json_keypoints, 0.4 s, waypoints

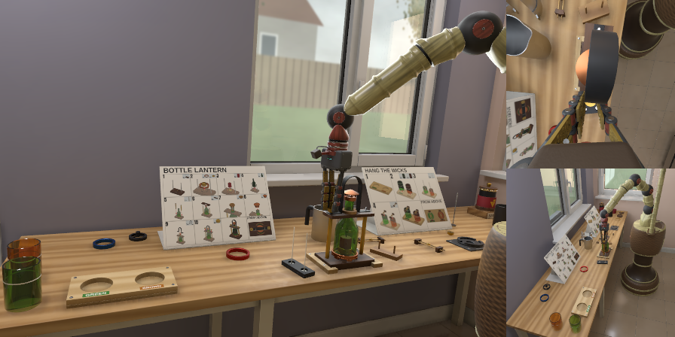R 413 481 203, 0 1 -100, -98 -18 0, 22. Base. Camera -541 1095 486, 93 -33 -16, -33 -94 6
{"arm": {"points": [413.3, 479.6, 322.6, 434.2, 484.5, 202.7, 392.7, 476.9, 202.5]}, "base": [0.0, 0.0, 0.000]}

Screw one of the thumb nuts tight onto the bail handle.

{"arm": {"points": [412.7, 479.7, 322.7, 428.8, 480.8, 202.8, 397.2, 479.8, 202.7]}}
